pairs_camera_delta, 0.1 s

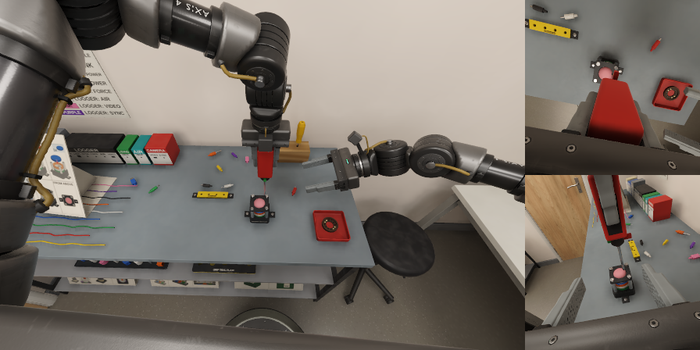R 130 4 564, -93 22 31, 3 -76 65, 78. L 8 -37 546, 0 65 76, 100 3 -2, 42. Base. Camera 1522, 0 -65 -76

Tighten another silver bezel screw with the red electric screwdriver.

R: position x=-1 y=-1 z=+3 rotation rx=-0.2 ry=+0.0 rz=+0.0 | L: position x=+7 y=+1 z=+18 rotation rx=+0.0 ry=+0.0 rz=-0.1 grip=-10 | base forward=+0 left=+0 turn_left=+0.0
